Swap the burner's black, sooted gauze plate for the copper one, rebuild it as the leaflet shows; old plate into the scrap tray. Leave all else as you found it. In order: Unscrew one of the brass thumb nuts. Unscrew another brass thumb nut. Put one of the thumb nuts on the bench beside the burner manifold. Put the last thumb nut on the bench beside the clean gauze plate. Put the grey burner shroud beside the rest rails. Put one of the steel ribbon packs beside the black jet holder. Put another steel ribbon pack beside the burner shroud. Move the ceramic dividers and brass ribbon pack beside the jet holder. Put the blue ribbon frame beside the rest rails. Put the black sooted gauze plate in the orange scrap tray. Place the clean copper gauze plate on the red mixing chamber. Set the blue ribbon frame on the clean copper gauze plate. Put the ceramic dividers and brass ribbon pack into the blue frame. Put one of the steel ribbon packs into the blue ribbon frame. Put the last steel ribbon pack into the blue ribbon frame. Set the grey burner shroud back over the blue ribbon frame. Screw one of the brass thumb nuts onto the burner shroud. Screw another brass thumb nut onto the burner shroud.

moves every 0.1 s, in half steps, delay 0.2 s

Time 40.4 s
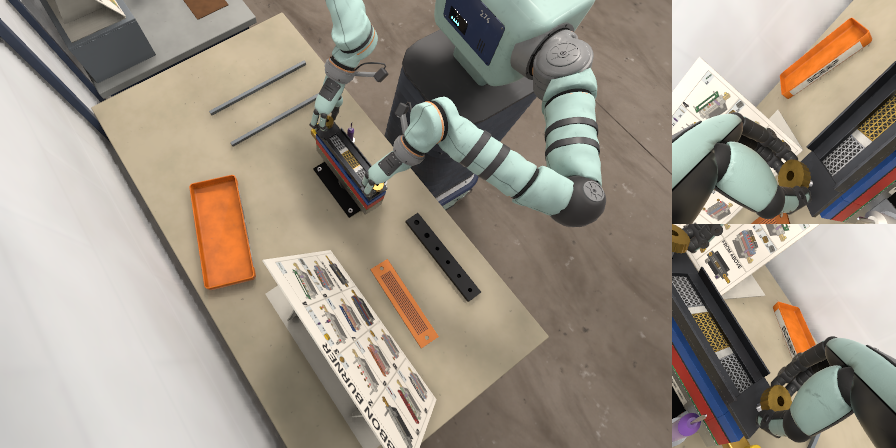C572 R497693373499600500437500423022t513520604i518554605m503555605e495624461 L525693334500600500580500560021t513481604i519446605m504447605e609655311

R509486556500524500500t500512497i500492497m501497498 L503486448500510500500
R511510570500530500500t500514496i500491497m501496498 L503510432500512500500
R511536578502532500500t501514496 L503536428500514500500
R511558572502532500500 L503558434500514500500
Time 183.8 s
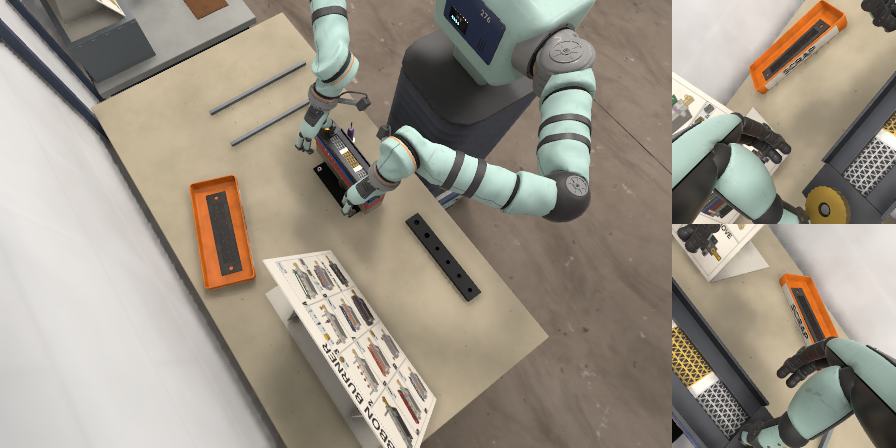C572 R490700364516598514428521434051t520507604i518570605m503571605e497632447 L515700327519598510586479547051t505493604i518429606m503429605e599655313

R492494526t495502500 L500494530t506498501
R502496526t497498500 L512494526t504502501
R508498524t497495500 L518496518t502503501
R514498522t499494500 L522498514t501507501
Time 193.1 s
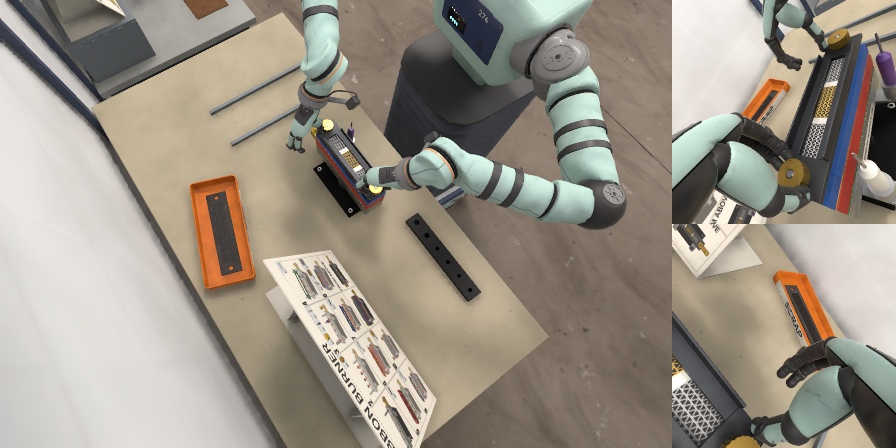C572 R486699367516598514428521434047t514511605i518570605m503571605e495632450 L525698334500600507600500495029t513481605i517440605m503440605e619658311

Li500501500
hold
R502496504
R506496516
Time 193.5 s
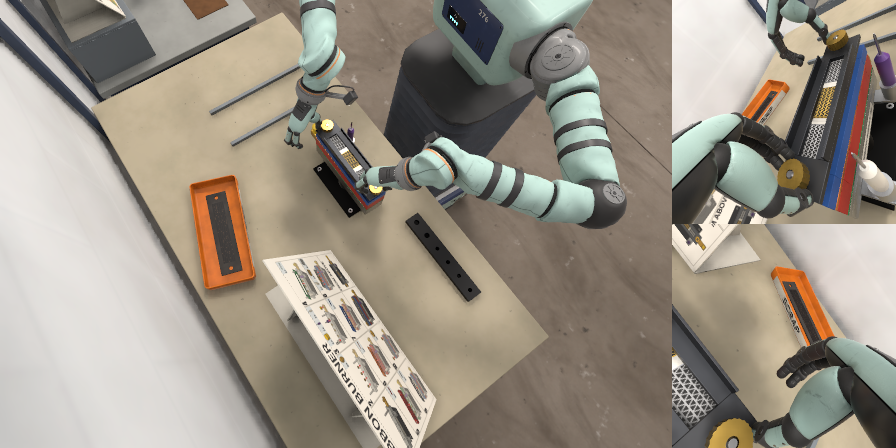C572 R486700368516598514428521434049t513509605i518570605m503571605e495632450 L525698334500600507600500495031t513483605i518439605m503439606e619658311

R512496526500500502500
R522496524506496506500
R530496514512494510500t500498500
R534496498514492514500
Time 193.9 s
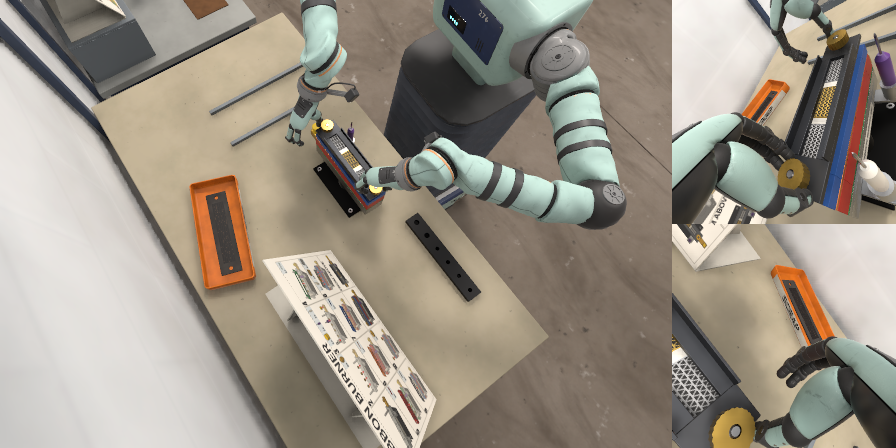C572 R487700371514598514428520434049t513509605i518570605m503571605e495629453 L525698334500600507600500495031t513483605i517439606m503439606e619658311

R536498488512492516500t501503500i500497500m501497500
R530494494506492518500t503505500i500495500m501495500
R522492504500490522500t505500500i500495500m500495500
R516492510496490522500i500495500m500495500
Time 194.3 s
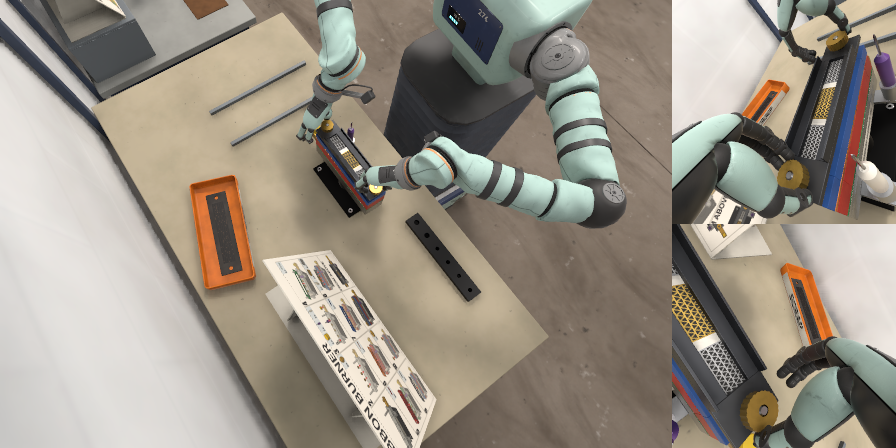C572 R494700372502597523430518431050t508507604i518569605m503569605e500625447 L525698334500600507600500495031t513483605i517439606m503439606e619658311

R514492510496492520500i500495500m500495500
R512492510496494518500t501507500i499497500m500499500
R510494510498494514500t501510500i499496500m500500499
R508496508498494510500t501511499i500495499m500499499
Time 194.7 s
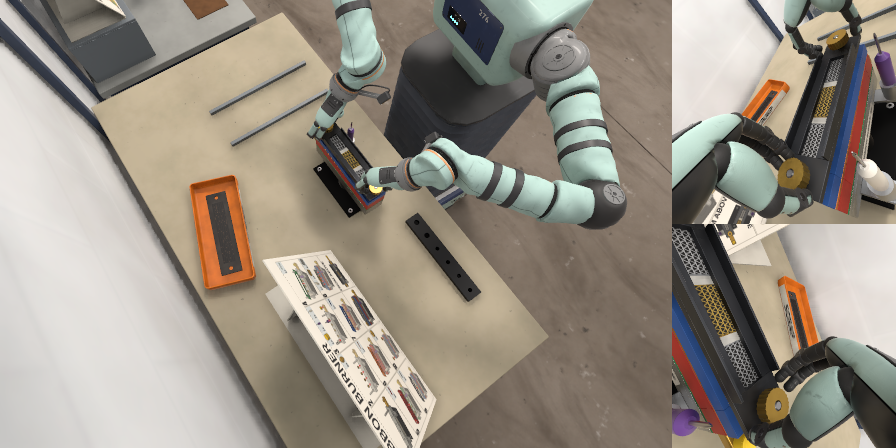C572 R496698373485597521433506426044t512507604i518564605m504563605e504620447 L525698334500600507600500495031t513483605i517439606m503439606e619658311

R506496506500496506500t500508500i500494499m500498500
R504496506500500504500t500506500i500493499m500498500
R504496504t500505500i500492499m500498500
Rt500505499i500491499
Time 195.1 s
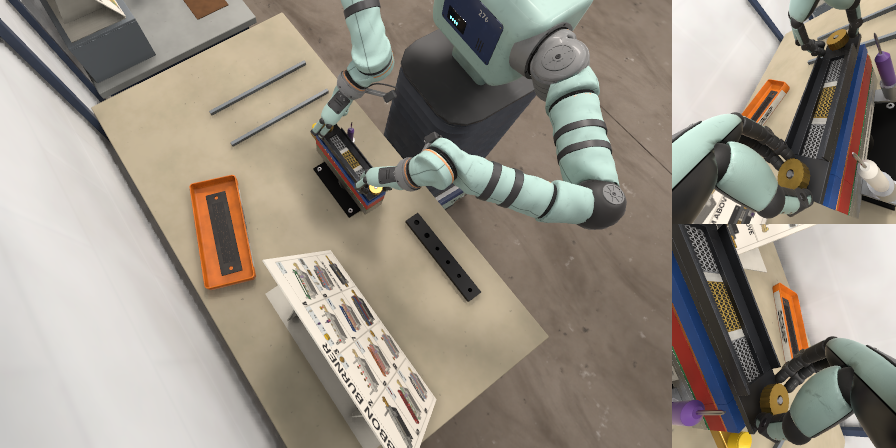C572 R497698373478596519435500424032t513518604i517565606m504562605e505619447 L525698334501600507600500495031t513483605i517439606m503439606e619658311

Rt500506498i500490498m500498499
Rt499498500i500499499m500498500 Lt500496500i500504500m500504500
Rm500496501 Lt500494500i500506500m500506500
Ri500499500m500497501 Lt500494500i500506500m500506500
Ri501500500m500496500 Lt500498499i500502499m500501499
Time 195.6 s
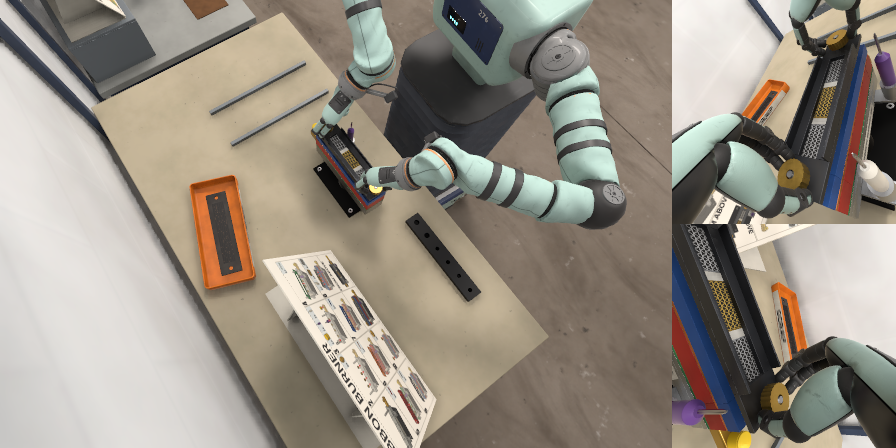C572 R497698373478596519435500424031t513519604i517565605m504559604e505619447 L525698334500600507600500495027t513481605i517441606m503441606e619658311

Lt502478492i500515495m501506497
Rt501513498i500491499m500496499 Lt505460480i499527488m501513494
Rt503532488i499478495m500490496 Lt508451466i499534481m501518491
Rt507545473i499466487m500483492
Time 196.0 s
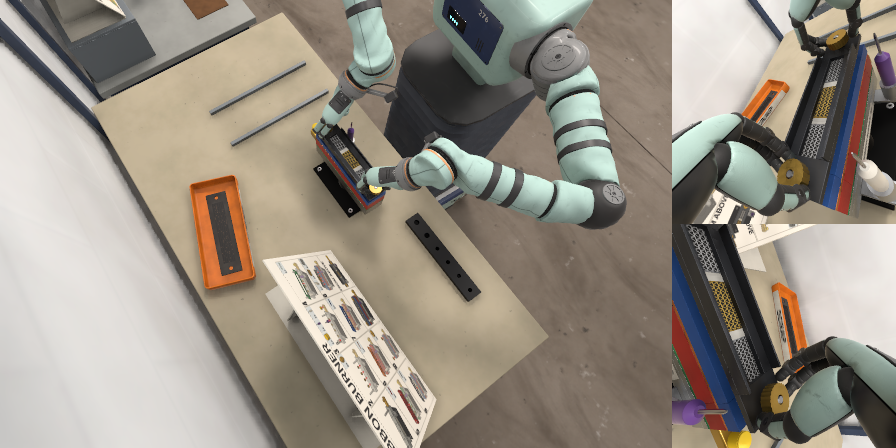C572 R497698373478596519435500424029t513520604i518566605m504556605e505619447 L525698334501600507600500495020t513477604i519444605m504445605e619658311

R500496504500502500500i499465486 L500494502500504500500t508452466i497534480m501519491
R500496504500516500500t507545470i500461483m501482491 L500494502500518500500t508454470i498533482m500518492
R498496500500530500500i500474488m503480489 L500496504500530500500t506458474i498530485m499517493
R498496500500536500500t505543470m503481490 L500496504500536500500t504462479i497526488m499514494
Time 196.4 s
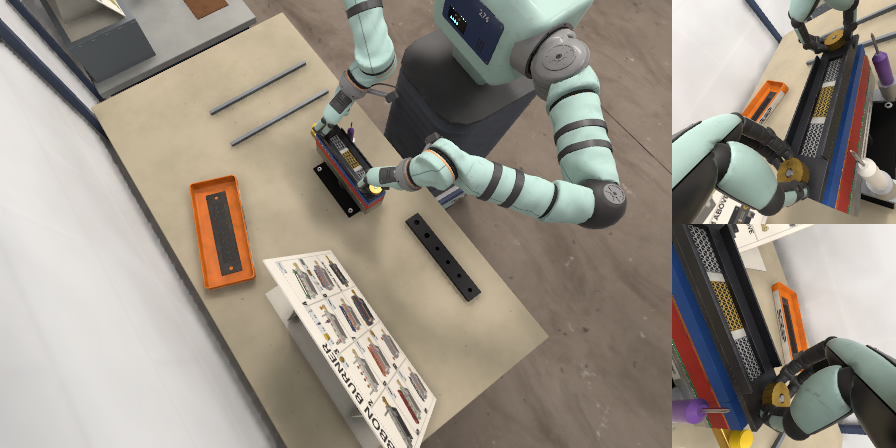C572 R498698374479596520431500427018t515525603i518556604m501555605e506619446 L525698334501600507599500489019t514477604i519445605m505445605e619659311

R496496500500540500500i499475489 L500496502500538500500t502467485i498522491m502510496
R496496500500540500500t505542471i500475489 L500496504500538500500t500473489i499519493m502508497
R496496502498540502500t504540474i499477491m506484492 L500496504500538500500t497476491i500517494m501507497
R496496502500540502500t503537478i497480492m505486493 L500496502500538500500t497478492i502516495m501507497
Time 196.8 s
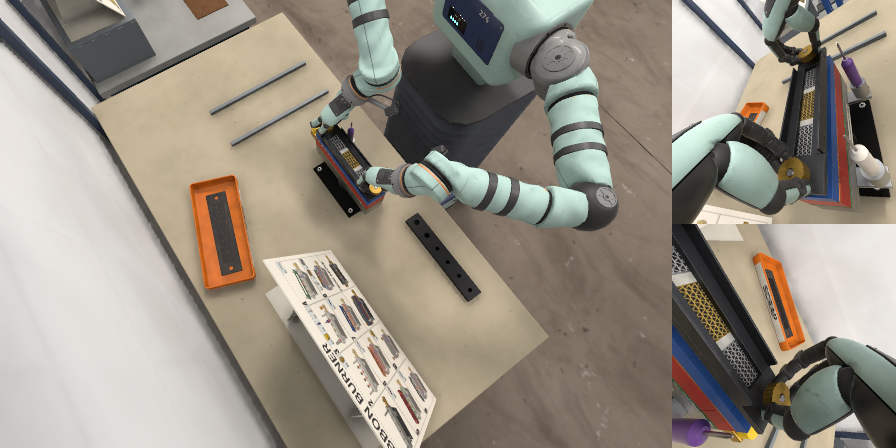C572 R498698374486596525414501449017t514525603i520556604m499553604e510620440 L525698334503600507593500462020t517477604i515444605m503445605e616662311

R496496500500538500500t503535480i498482493m504486493 L500496502498538500500t496477492
R496496500500538500500t503534482i498483494m501486493 L498496502498538500500t497473489i499519493m501509496
R496496502500540500500t504533483i498484495 L498496502500538500500t497469486i499522491m501511496
R496496504500540500500 L498496502500538498500t497466484i499524490m501511496
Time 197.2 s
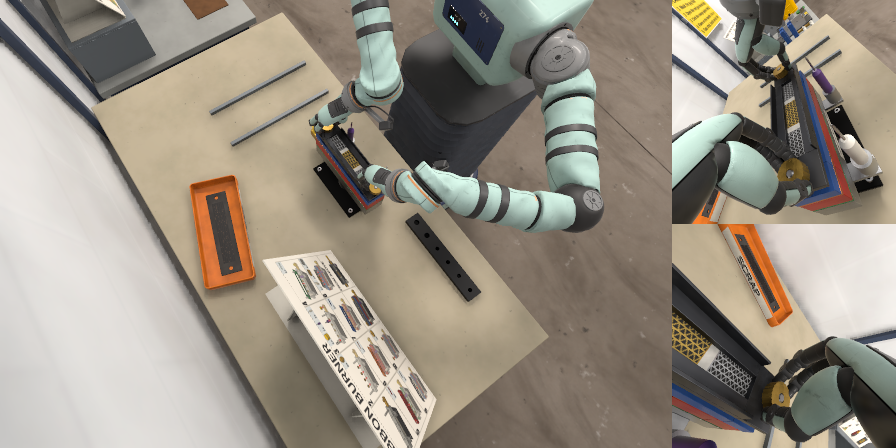C572 R498698373493596528403500476019t511524603i519556604m502555605e515622434 L525698334504600505578500437020t518477604i518444605m503445605e611665311

R496496504500540500500 L498496502498538498500t496465482i498525489m501511495
R496496504500540500500 L500496504498538500500t494465483
R496496504500540500500t506535481i499483494m503485493e508530480 L498496502498538500500t493466483
R496496506500540500500t507536480i499482493m503484492 L498496502500538500500t492467484i499523490m500510496
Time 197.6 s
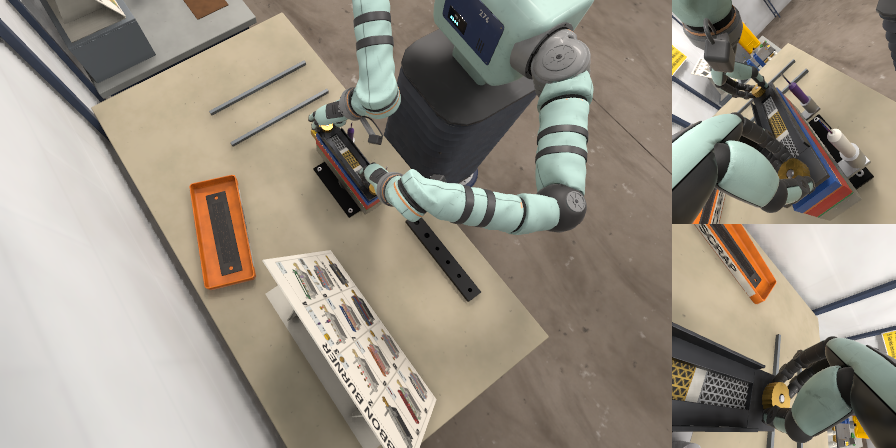C572 R497698373502596529400500505019t510524603i518557604m502555605e519625429 L525698334505600504557500418018t520476604i518445605m504446604e605666312

R496496506500536500500e502534482 L500496504500536500500t490468485i498522491m500509497
R498496504500524500500 L500496504498524498500t490470486i498521491
Rt509537479 Lt489471487m501508497
Rt511538479i496483494 Lt488472487i503521492
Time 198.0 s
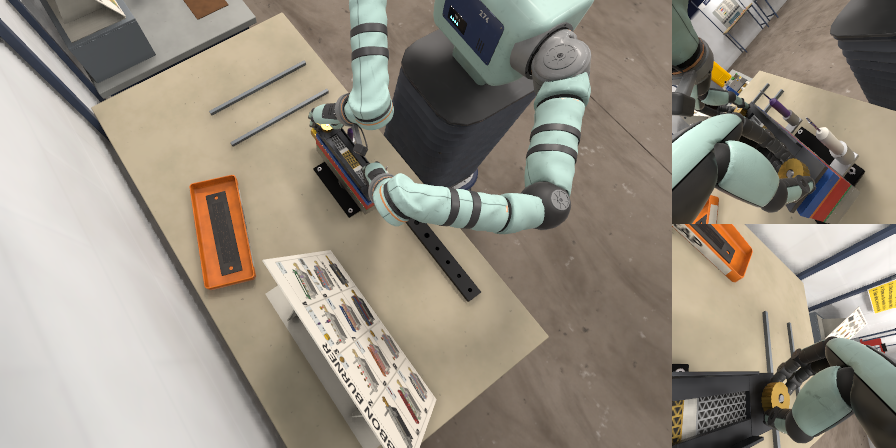C572 R497698373508596528404500529019t508524603i521555604m505556605e519631426 L525698334506600503536501407018t520476604i514445605m503447605e599667313

Rt511538478m499482492 Lt487472488
Rt508531486i497486495m499486494 Lt491478492i501516495m501506498
Rt503511497i500495499m500495499 Lt496493498i498505498m500502499
Rt500499500i501500500m502500500 L496496502t501501500i496498500m500501500
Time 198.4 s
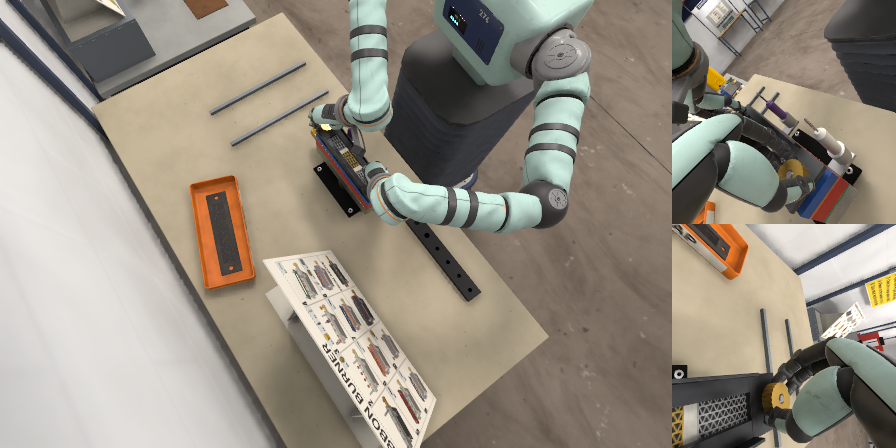C572 R497698373508596528404500529019t508524603i519556604m503556605e519631426 L525698334507600503536500407018t519476604i519446605m503446605e599666313

Rt500499500i501501500m502501500 Lt500501500i498498500m500499500
Rt500499500i500502500m501502500 Lt499501500i498498500m500498500
Rt500499499i500502500m501503500 Lt498502500i499498500m500497500
Rt500495499i500506500m500506500 Lt497506500i499495500m500494500
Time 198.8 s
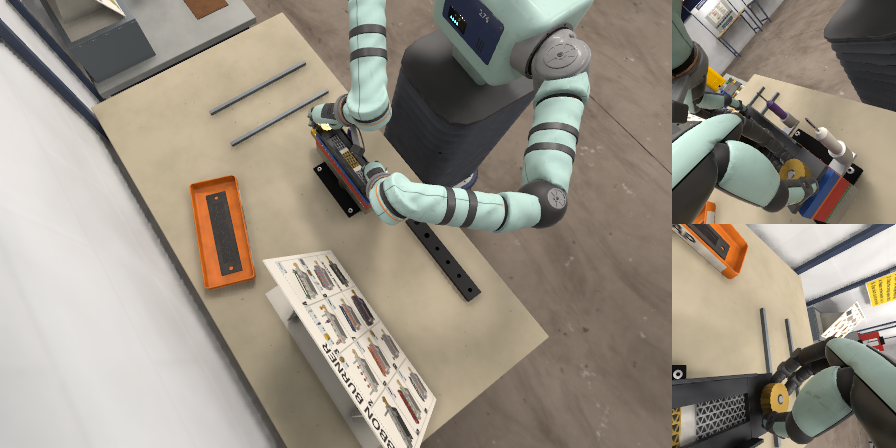C572 R497698373509596528405500530024t508521604i521557604m505558605e519631426 L524698334507600503535500406023t522479605i516442605m502445605e598666314

Rt503492500i499508501m499506500 Lt493508500i500492500m501492500
Rt504494501i498506501m499503500 Lt492507500i502495500
Rt503497501m499501500 Lt495502500i502498500
Rt502500501i498500500 L502494502t497500500
